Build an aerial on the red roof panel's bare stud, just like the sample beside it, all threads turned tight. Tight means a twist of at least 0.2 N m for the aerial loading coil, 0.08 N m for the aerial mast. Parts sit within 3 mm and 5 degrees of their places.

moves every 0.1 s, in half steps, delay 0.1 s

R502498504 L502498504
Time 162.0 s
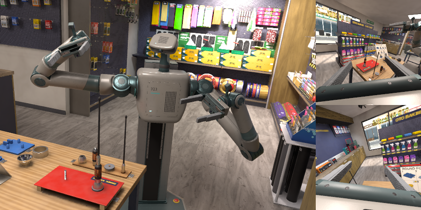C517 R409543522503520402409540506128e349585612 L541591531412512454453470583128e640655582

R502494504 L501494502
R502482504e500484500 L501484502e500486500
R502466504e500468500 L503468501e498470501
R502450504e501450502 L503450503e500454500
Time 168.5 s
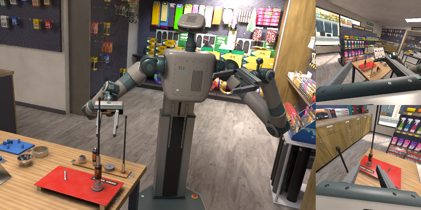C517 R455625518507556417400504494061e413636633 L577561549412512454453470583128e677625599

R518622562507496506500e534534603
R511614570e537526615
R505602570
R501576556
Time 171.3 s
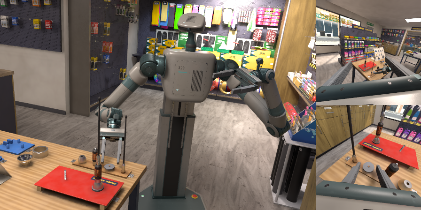C517 R457663529507560420400500492061e426646660 L578561549412512454453470583128e677625599

R501508488
R501504493
hold
hold
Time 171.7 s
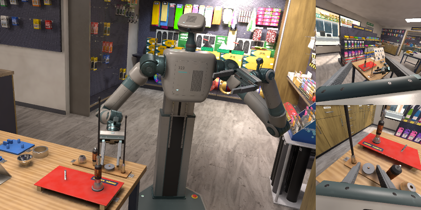C517 R458665526506560420400500492061e427647657 L578561549412512454453470583128e677625599

hold
R501498502500500500460
R501498502500500500460
R501498502500500500460
R503498501499500498490
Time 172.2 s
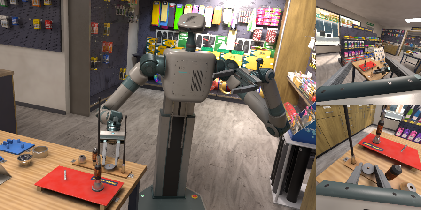C517 R457665526506560420400500492044e427648657 L578561549412512454453470583128e677625599

R503498501499500498490
R503498501500500500490
hold
hold
hold
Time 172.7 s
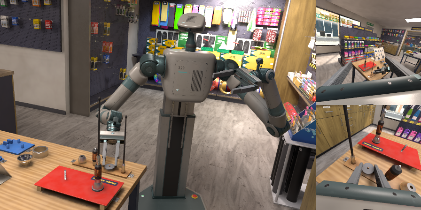C517 R457665526506560421400499492043e427648657 L577561549412512454453470583128e677625599

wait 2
R503472501e483488490
R500446496e473482473
R486430469499502498500
R470436437499504498500
R453450407500508500500
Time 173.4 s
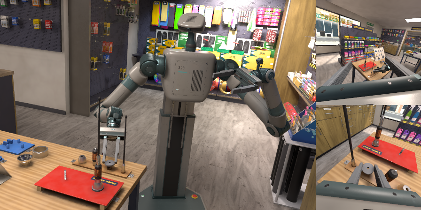C517 R457658525506560420400500492043e424646653 L578561549412512454453470583128e677625599

R440462393500510500500
R425470398500510500500
R411472410498512501500
R394472428498512501500
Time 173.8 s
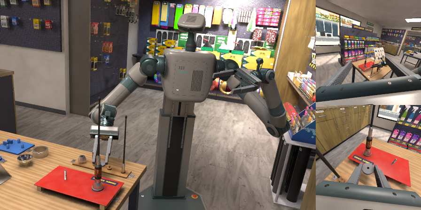C517 R448651507503561421400500497043e421643636 L578561548412512454453470583128e677625599

R385474446498512501500
R383480457500510500500
R393488464500508500500e465462480
R420502472
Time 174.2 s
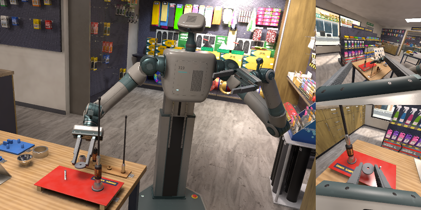C517 R429648496497560420400500503043e416637628 L577561549412512454453470583128e677625599

R450510480498504501500
R478510490
hold
hold
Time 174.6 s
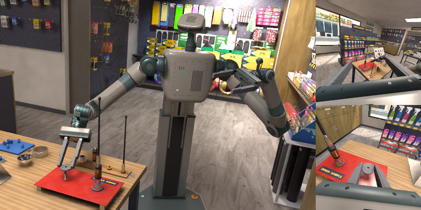C517 R418649492496560420400500506043e413634626 L577561549412512454453470583128e677625599

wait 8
R503496503
hold
hold
hold
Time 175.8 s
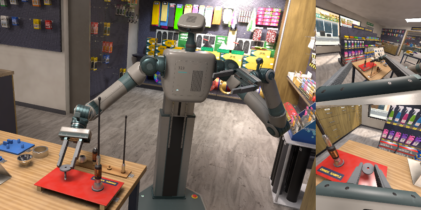C517 R418649492495560420400500506043e413634626 L577561549412512454453470583128e677625599

R501500502
R498502501
R498504501
R501504502
R502508504
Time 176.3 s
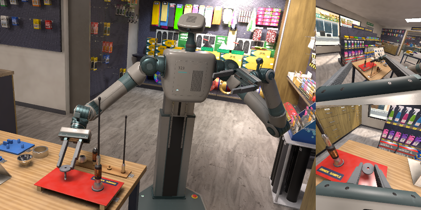C517 R418650491495560420400500506043e413634626 L577561549412512454453470583128e677625599

R502510504
hold
hold
hold
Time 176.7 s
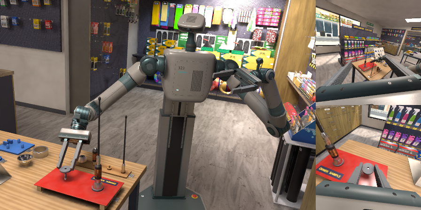C517 R418651492495559420400500506043e414635627 L578561549412512454453470583128e677625599

hold
R502504499
R503502497
hold
R504502500
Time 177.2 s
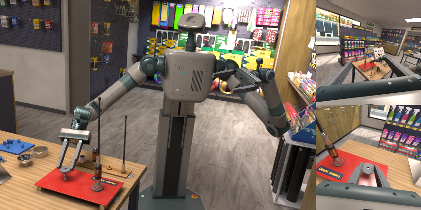C517 R418651491495560420400500506043e414635627 L577561549412512454453470583128e677625599

R506500504
R507500506
R506500508
R504500509
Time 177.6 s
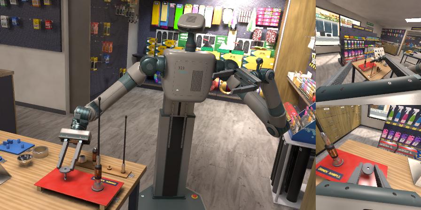C517 R418651491495560420400500507043e414635626 L577561549412512454453470583128e677625599

R501500508
hold
R499500507
R498502505
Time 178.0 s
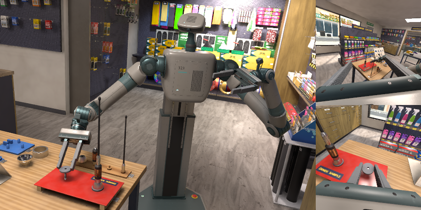C517 R418651491495559420400500506043e414635627 L577561549412512454453470583128e677625599

R496502502
R497502499
R499500498
R501500497
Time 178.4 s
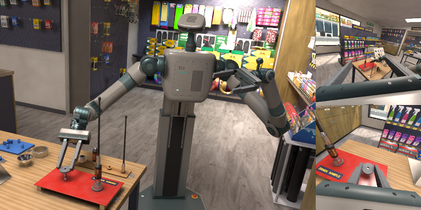C517 R417651491495560420400500506043e413635627 L578561549412512454453470583128e677625599

R504498500
R506500504
hold
hold
